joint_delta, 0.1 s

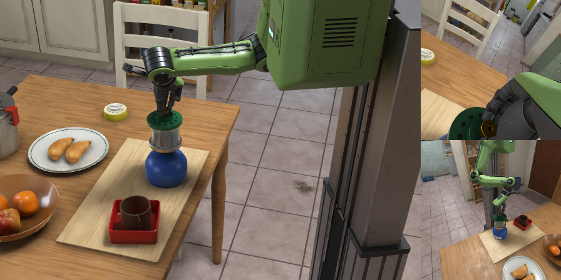R joints -11 34 110 -112 122, 309 -429 248, 9 -4 -100, -46 -89 -1, 19, tips 14 29 124, 24 63 125, 6 64 124, -10 43 55. Torso joints 939. Base. Camera 395 953 1086, -13 -82 -56, -99 15 1

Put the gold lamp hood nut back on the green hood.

R489510510525417504t499497500i500503500m500504500r500500500 B500500500
